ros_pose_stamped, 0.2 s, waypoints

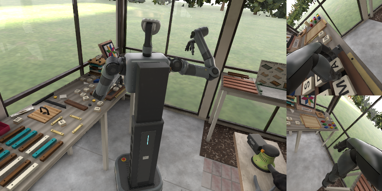R 361 -486 1297, 0 0 -100, 100 0 0, 96, tips 17 -13 122, 29 106 123, 6 107 125, -18 107 121. L 551 120 880, -2 0 -100, -81 59 1, 39, tips 17 -18 124, 26 -74 125, 6 -73 125, -14 -42 56. Base. Camera -1075 325 1744, 83 -24 -51, -23 -97 8
right_pose: {position: {x: 0.3608, y: -0.4864, z: 1.2966}, orientation: {x: -0.707, y: -0.707, z: 0.000, w: 0.000}}
right_gripper: {position: 0.0960}
right_thumb: {thumb_x: 0.0168, thumb_y: -0.0127, thumb_z: 0.1219}
right_index: {index_x: 0.0291, index_y: 0.1060, index_z: 0.1235}
right_middle: {middle_x: 0.0056, middle_y: 0.1070, middle_z: 0.1246}
right_ring: {ring_x: -0.0180, ring_y: 0.1068, ring_z: 0.1211}
left_pose: {position: {x: 0.5513, y: 0.1200, z: 0.8800}, orientation: {x: 0.455, y: -0.891, z: -0.003, w: 0.009}}
left_gripper: {position: 0.0392}
left_thumb: {thumb_x: 0.0167, thumb_y: -0.0178, thumb_z: 0.1235}
left_index: {index_x: 0.0260, index_y: -0.0736, index_z: 0.1245}
left_middle: {middle_x: 0.0056, middle_y: -0.0734, middle_z: 0.1248}
left_ring: {ring_x: -0.0135, ring_y: -0.0425, ring_z: 0.0561}
base: {forward: 0.0000, left: 0.0000, turn_left: 0.000}

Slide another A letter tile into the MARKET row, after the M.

right_pose: {position: {x: 0.3615, y: -0.4866, z: 1.2963}, orientation: {x: -0.707, y: -0.707, z: 0.000, w: 0.000}}
left_pose: {position: {x: 0.5505, y: 0.1212, z: 0.8794}, orientation: {x: 0.454, y: -0.891, z: -0.005, w: 0.010}}
left_gripper: {position: 0.0458}
left_thumb: {thumb_x: 0.0167, thumb_y: -0.0139, thumb_z: 0.1235}
left_index: {index_x: 0.0259, index_y: -0.0755, index_z: 0.1246}
left_middle: {middle_x: 0.0056, middle_y: -0.0769, middle_z: 0.1248}
left_ring: {ring_x: -0.0133, ring_y: -0.0421, ring_z: 0.0568}
base: {forward: -0.0002, left: 0.0000, turn_left: 0.000}
